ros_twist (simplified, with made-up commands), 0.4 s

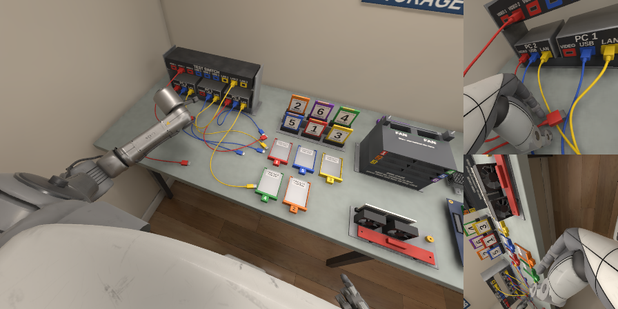R 230 -224 89, 62 72 32, 49 -4 -87, 9, tips 16 33 135, 16 68 135, 7 47 80, -11 44 71. L 626 459 16, 12 -12 -99, -70 -72 0, 11, tips 15 -31 134, 17 -71 135, 7 -47 80, -11 -43 71. Base. Head 22 55. Camera 118 28 636, 53 21 -82, 38 -93 0

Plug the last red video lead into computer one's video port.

right_twist: {linear: {x: 0.000, y: 0.001, z: 0.000}, angular: {x: 0.00, y: 0.00, z: 0.00}}
right_gripper: {position: 0.009}
right_thumb: {thumb_x: 0.000, thumb_y: 0.000, thumb_z: 0.000}
right_index: {index_x: 0.000, index_y: 0.000, index_z: 0.000}
right_middle: {middle_x: 0.000, middle_y: 0.000, middle_z: 0.000}
right_ring: {ring_x: 0.000, ring_y: 0.000, ring_z: 0.000}
left_twist: {linear: {x: 0.002, y: 0.003, z: -0.004}, angular: {x: 0.00, y: -0.02, z: -0.06}}
left_gripper: {position: 0.000}
left_thumb: {thumb_x: -0.001, thumb_y: 0.000, thumb_z: 0.002}
left_index: {index_x: 0.000, index_y: 0.002, index_z: 0.002}
left_middle: {middle_x: 0.000, middle_y: -0.002, middle_z: 0.000}
left_ring: {ring_x: 0.000, ring_y: 0.000, ring_z: 0.002}
cmd_vel: {linear: {x: 0.000, y: 0.000}, angular: {z: 0.000}}
head: {pan: 0.00, tilt: 0.00}
